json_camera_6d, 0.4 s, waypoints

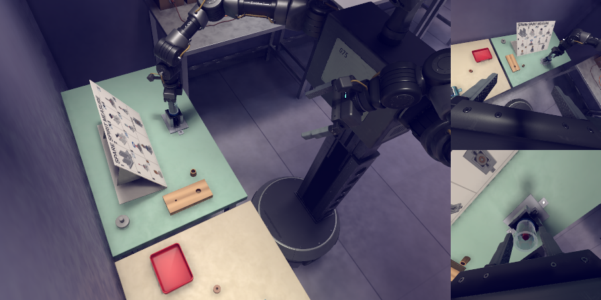R -227 -197 1392, -6 57 82, 5 -82 57, 52. L 207 -88 787, -68 20 70, 19 -88 43, 110. Base. Camera 1162, 6 -57 -82
{"right": {"position": [-0.227, -0.197, 1.392], "rotation": [-0.997, -0.070, -0.021, 0.045, -0.820, 0.571], "gripper": 0.052}, "left": {"position": [0.207, -0.088, 0.787], "rotation": [-0.707, -0.426, -0.564, 0.188, -0.883, 0.431], "gripper": 0.110}, "base": [0.000, 0.000, 0.000]}

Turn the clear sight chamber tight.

{"right": {"position": [-0.228, -0.197, 1.391], "rotation": [-0.668, 0.590, -0.453, -0.742, -0.575, 0.345], "gripper": 0.052}, "left": {"position": [0.207, -0.088, 0.787], "rotation": [-0.707, -0.426, -0.564, 0.189, -0.883, 0.431], "gripper": 0.110}, "base": [0.000, 0.000, 0.000]}
